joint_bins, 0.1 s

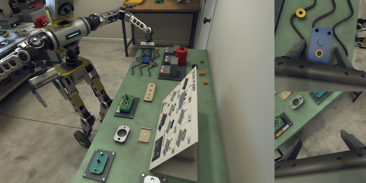R joints 55 78 -33 118 -103 91 37, 438 -371 1064, 47 -2 -88, -6 -100 0, 110. L joints 41 89 -63 92 -54 58 -81, 385 419 872, 22 -52 -83, -92 -39 0, 84. Torso joints 408. Base. Camera 1097 -589 1558, -49 59 -65, 80 60 -6

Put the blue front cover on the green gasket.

128 128 128 128 128 128 128 255 128 128 128 128 128 128 128 194 128 128 128 128
